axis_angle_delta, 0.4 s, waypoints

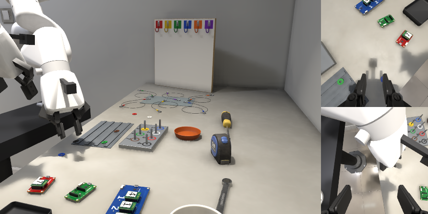R 452 -190 189, -6 43 -90, 100 1 -6, 89. L 525 -102 72, 41 -26 -87, -54 -84 0, 34. Camera 1025 -657 336, -38 88 -28, 92 39 0

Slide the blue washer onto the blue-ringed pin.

right position: 0.0 0.0 0.0
left position: -1.3 -2.2 -3.2; rotation: -0.16 -0.99 -0.01 0.4
